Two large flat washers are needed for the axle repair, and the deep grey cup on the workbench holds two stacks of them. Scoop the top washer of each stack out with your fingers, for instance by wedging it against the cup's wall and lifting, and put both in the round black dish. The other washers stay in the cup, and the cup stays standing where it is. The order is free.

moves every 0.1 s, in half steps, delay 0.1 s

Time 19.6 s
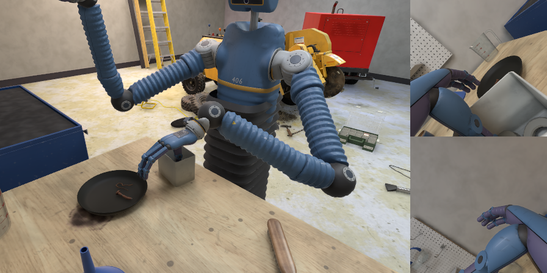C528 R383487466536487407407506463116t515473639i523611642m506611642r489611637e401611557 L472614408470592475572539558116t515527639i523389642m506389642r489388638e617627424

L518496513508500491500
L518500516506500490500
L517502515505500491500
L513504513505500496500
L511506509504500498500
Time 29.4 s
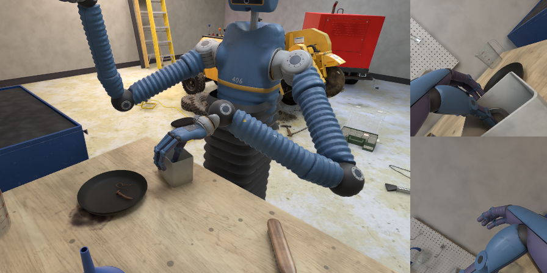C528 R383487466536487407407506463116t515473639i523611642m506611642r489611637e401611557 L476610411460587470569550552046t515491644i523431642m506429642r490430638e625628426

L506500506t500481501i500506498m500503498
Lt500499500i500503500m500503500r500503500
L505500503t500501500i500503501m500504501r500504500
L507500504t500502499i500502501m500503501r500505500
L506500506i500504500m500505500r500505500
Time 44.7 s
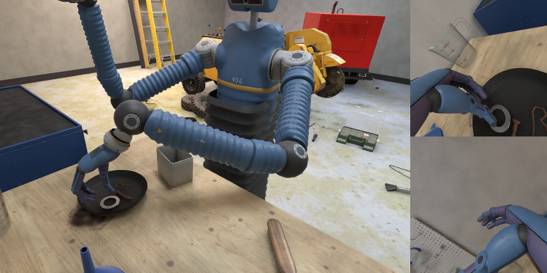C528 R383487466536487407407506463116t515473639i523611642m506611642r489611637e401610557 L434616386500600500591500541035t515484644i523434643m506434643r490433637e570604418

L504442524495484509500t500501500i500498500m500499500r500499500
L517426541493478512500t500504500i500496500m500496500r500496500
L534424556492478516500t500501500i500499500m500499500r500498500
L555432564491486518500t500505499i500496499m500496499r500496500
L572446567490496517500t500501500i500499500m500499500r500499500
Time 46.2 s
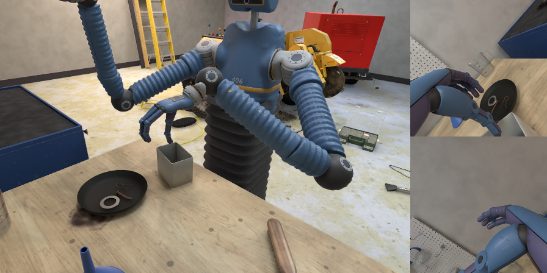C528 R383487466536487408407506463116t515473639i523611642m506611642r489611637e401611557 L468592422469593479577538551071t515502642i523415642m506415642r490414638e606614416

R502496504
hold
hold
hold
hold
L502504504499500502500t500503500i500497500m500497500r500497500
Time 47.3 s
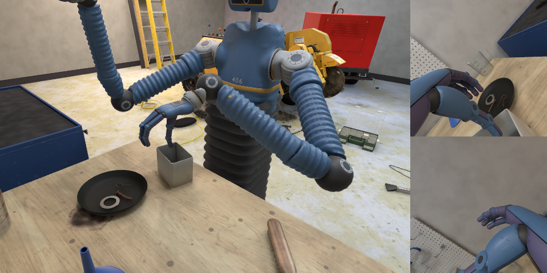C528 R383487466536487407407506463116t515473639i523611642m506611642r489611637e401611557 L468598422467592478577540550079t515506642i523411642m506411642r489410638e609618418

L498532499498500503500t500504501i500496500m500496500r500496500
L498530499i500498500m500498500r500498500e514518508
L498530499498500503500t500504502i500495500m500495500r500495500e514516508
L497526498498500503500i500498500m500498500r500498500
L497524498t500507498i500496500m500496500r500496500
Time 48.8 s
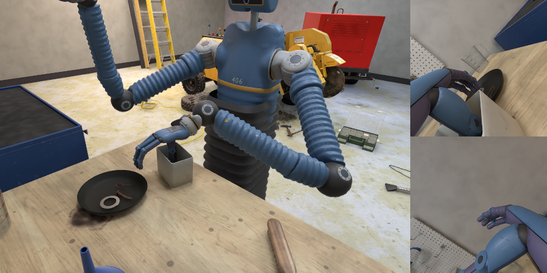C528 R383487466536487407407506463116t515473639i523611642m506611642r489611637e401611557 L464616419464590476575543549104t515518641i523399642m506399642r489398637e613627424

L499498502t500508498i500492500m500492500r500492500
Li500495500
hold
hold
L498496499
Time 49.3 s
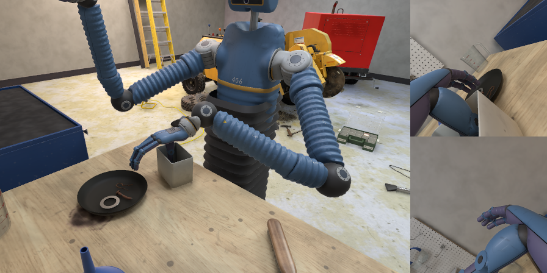C528 R383487466536487407407506463116t515473639i523611642m506611642r489611637e401611557 L463617419464590476575544549116t515527639i523389642m506389642r489389638e612628424

L495496497
L491498495
L491498495
L494496494
L494496494
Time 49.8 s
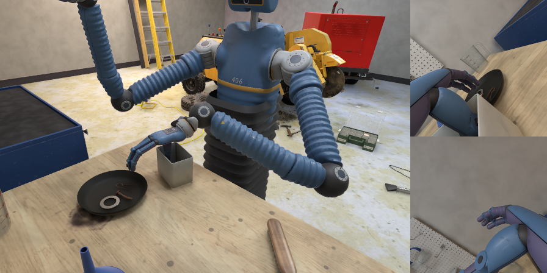C528 R383487466536487407407506463116t515473639i523611642m506611642r489611637e401611557 L461617418464590476575543549116t515527639i523389642m506389642r489389638e610627423

L495496497
L497498498
L498498499
hold
hold
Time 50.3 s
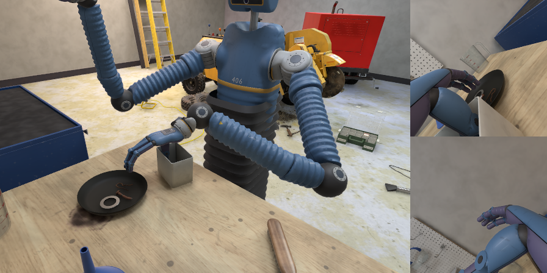C528 R383487466536487407407506463116t515473639i523611642m506611642r489611637e401611557 L460617417464590476575543549116t515528638i523389642m506389642r489389638e609627423

hold
L505494503
L510490506501500498500t501499500
L512484507502498497500t500499500
L514482508504498493500
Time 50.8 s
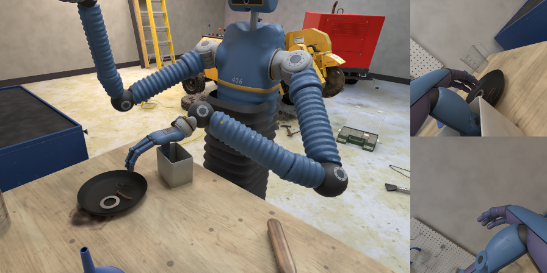C528 R383487466536487407407506463116t515473639i523611642m506611642r489611637e401611557 L461616418465591476576542550116t515527638i523389642m506389642r489389638e609627423

L515486509505500491500
L518490509506500490500e502480489
L522496511506500490500
L522498511506500490500
L520504512507500493500
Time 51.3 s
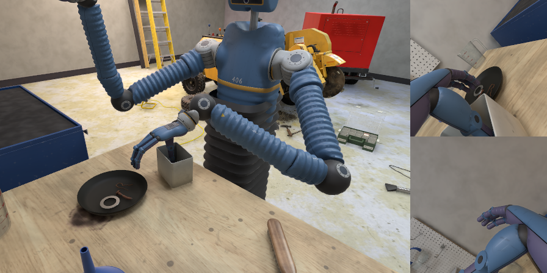C528 R383487466536487407407506463116t515473639i523611642m506611642r489611637e401611557 L466615420473595481579533552116t515527638i523389642m506389642r489389638e610622421

L514504511506500494500
L509506508
L506508506
L503508502
L502506501499500502500
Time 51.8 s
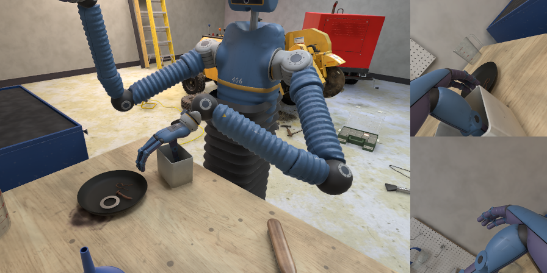C528 R383487466536487407407506463116t515473639i523611642m506611642r489611637e401611557 L468617422476596484580529553116t515527638i523389642m506389642r489389638e611623421

L500502500
L498498499498500503500
hold
L500494500496500502500
hold
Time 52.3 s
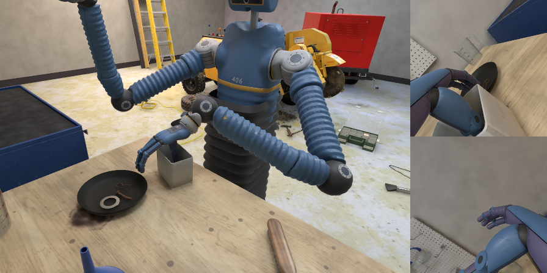C528 R383487466536487407407506463116t515473639i523611642m506611642r489611637e401611557 L468618421474595482579532552116t515527638i523389642m506389642r489389638e612624422

L501496503499500502500
hold
hold
L500496500t501499500
L500494500499500502500t501500500
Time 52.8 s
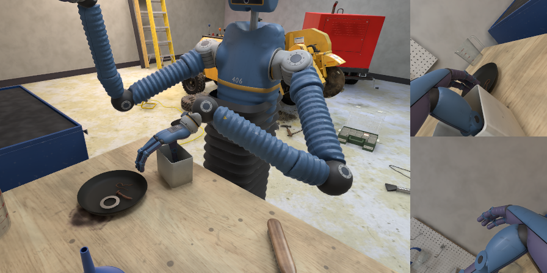C528 R383487466536487407407506463116t515473639i523611642m506611642r489611637e401611557 L467617421473595482579532552116t515528638i523389642m506389642r489389638e612624422

L502492501498500503500t500501499
L502488501497500505500t500503499
L503484502497500505500t500502499
L503482502497500505500t500499501
L503480502497500505500t500497502
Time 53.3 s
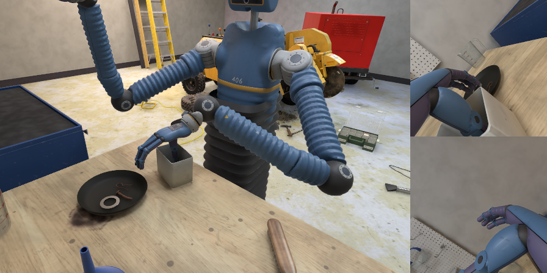C528 R383487466536487407407506463116t515473639i523611642m506611642r489611637e401611557 L467615421470593479578537551116t515530637i523389642m506389642r489389638e613624422

L502480501496500507500
L502480501496500507500
L502480501496500507500
L500480500497500505500
L500484500497500505500
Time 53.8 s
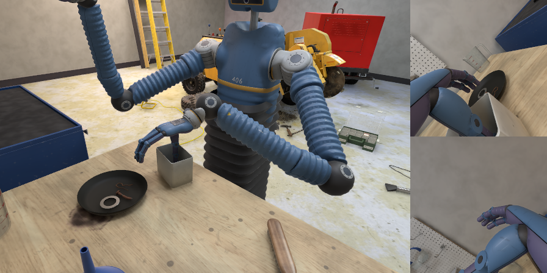C528 R383487466536487407407506463116t515473639i523611642m506611642r489611637e401611557 L467610421464590476575543550116t515527639i523389642m506389642r489389638e613624422

L500490500
hold
hold
hold
L502510504504500493500
L502524504508500486500
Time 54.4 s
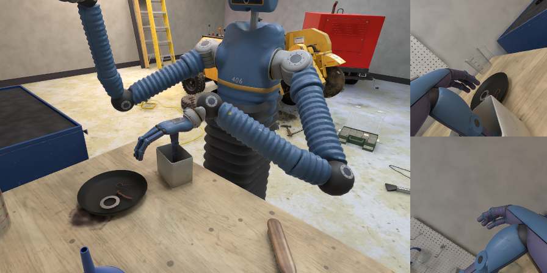C528 R383487466536487407407506463116t515473639i523611642m506611642r489611637e401611557 L467610421465591477576542550116t515527639i523389642m506389642r489389638e613624422

L505526503510500483500
L507522504509500485500e490490494
L505518503506500490500e493494496
L503514502503500495500e497502501
L501510503e499506502
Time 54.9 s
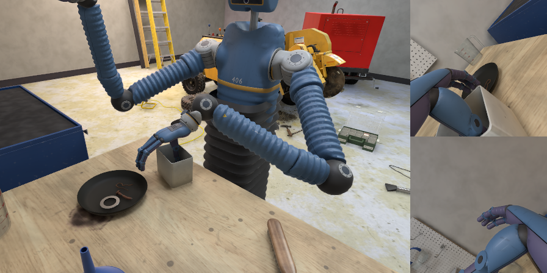C528 R383487466536487407407506463116t515473639i523611642m506611642r489611637e401611557 L468617422475595483580530553116t515527639i523389642m506389642r489389638e611623421

L501504503
L500500500499500502500
L498496499498500503500
L498494499497500505500
L498494499497500505500
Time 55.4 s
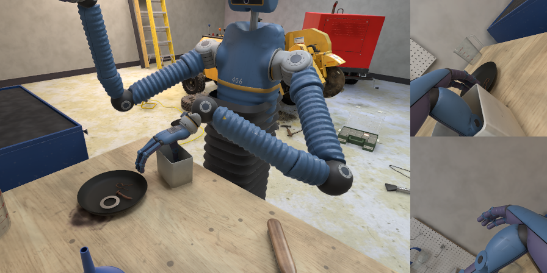C528 R383487466536487407407506463116t515473639i523611642m506611642r489611637e401611557 L467618421474595482579532552116t515528638i523389642m506389642r489389638e612624421

L500494500
hold
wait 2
L502494501499500502500t500498501
L502492501
L500490500498500503500
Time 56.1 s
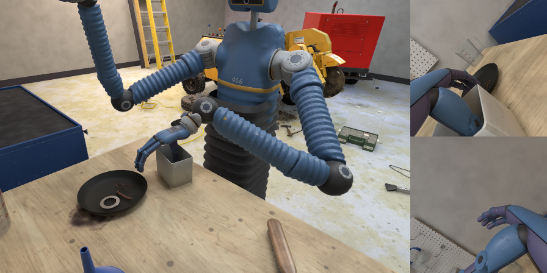C528 R383487466536487407407506463116t515473639i523611642m506611642r489611637e401611557 L467617421472594481578534552116t515527639i523389642m506389642r489389638e612624422

L500486500498500503500
L502486501498500503500
L502484501497500505500
L502484501497500505500
L500482500497500505500
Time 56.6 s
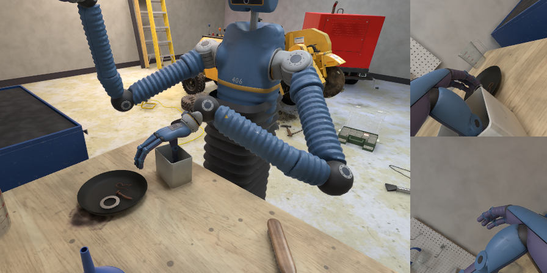C528 R383487466536487407407506463116t515473639i523611642m506611642r489611637e401611557 L467614421469593479577538551116t515527639i523389642m506389642r489389638e613624422

L500480500496500507500
L499480502496500507500
L499480502494500506500
L500482500494500506500
L500488500
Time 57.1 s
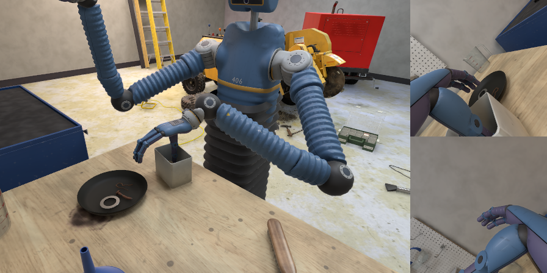C528 R383487466536487407407506463116t515473639i523611642m506611642r489611637e401611557 L466610421464590475575544550116t515527639i523389642m506389642r489389638e613624422

hold
L502496501
Lt499499500
L502496501
L500490500498500503500
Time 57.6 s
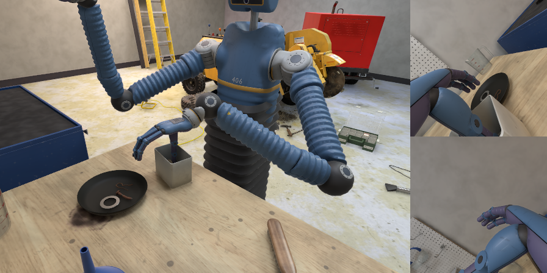C528 R383487466536487407407506463116t515473639i523611642m506611642r489611637e401611557 L466609420463589475575545549116t515526639i523389642m506389642r489389638e613624422

L498484499497500505500
L497482501496500507500
L498484499496500507500t501501500
L497486498
L493486496
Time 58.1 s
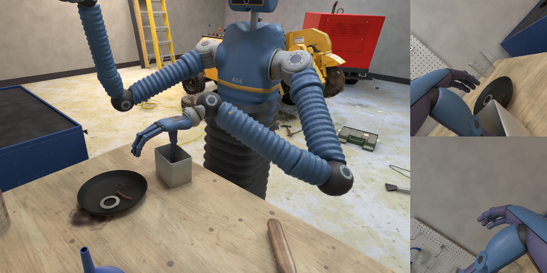C528 R383487466536487407407506463116t515473639i523611642m506611642r489611637e401611557 L465606420459587472572549548116t515527639i523389642m506389642r489389638e613625422

L490486494
L488490493
L486494492
L486498492
L489502491
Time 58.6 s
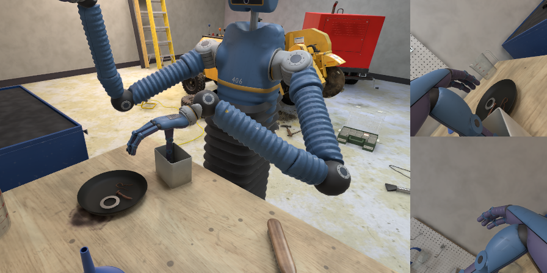C528 R383487466536487407407506463116t515473639i523611642m506611642r489611637e401611557 L461604417459587472572550548116t515527639i523389642m506389642r489389638e609624421

L491506492e496500500
L491506495
L493504496
hold
hold
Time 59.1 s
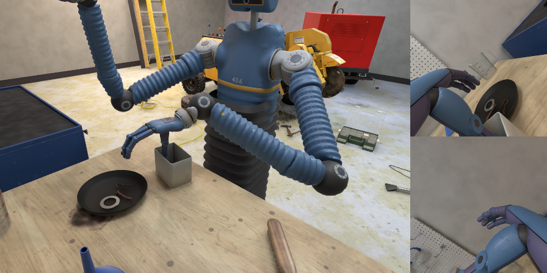C528 R383487466536487407407506463116t515473639i523611642m506611642r489611637e401611557 L458606415459587472572549548116t515527639i523389642m506389642r489389638e608624421

hold
L506498501499496502500m500501500r500502500
L511500502499492502500t500493503i500504501m500503501r500505500
L512500503500494500500t500499500i500501500m500502500r500501500
L511500505t500497501i500504500m500504500r500502500
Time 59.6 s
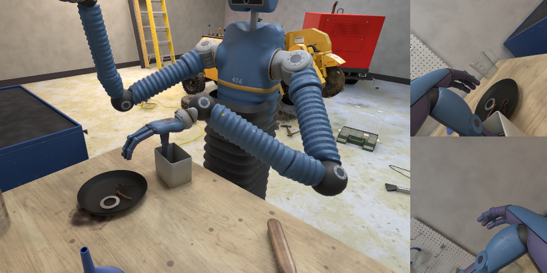C528 R383487466536487407407506463116t515473639i523611642m506611642r489611637e401611557 L460607415459587471570550550116t515524640i523391643m506391642r489392637e608625422

L510498506t500497501m500505500r500504500
L509498508t500494502i500504500m500505500
L507498507t500495501i500504500m500505500r500505500
L507498504t500495500i500504500m500505500r500505500
L507498504i500504500m500505500r500505500
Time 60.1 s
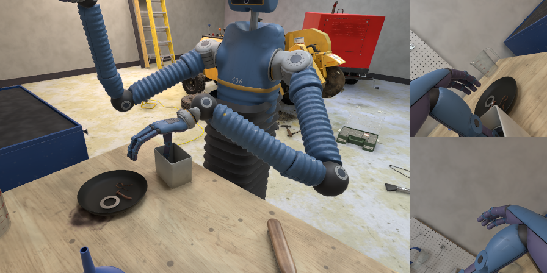C528 R383487466536487407407506463116t515473639i523611642m506611642r489611637e401611557 L462607417460587471570550551105t516518642i523397642m506398642r489397637e610626422

L507500504t499496500i500504500m500505500r500505500
L507500504t499497500i500504500m500504500r500504500
L507500504t500497502i500504500m500504500r500504500
L507500504t500497501i500504500m500504500r500504500
L506500506t500497499i500504500m500504500r500505500
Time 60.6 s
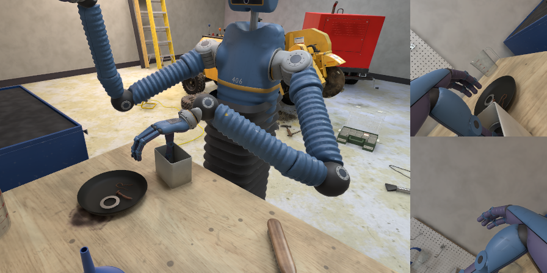C528 R383487466536487407407506463116t515473639i523611642m506611642r489611637e401611557 L463608417460587471570550551093t515512642i523403642m506406642r489405637e611626423

L506498506t500495499i500504500m500504500r500504500
L506498506i500504500m500504500r500504500
L509498505i500504500m500504500r500504500
L509500505t500496498i500505500m500504500r500504500
L507500504i500505500m500504500r500504500
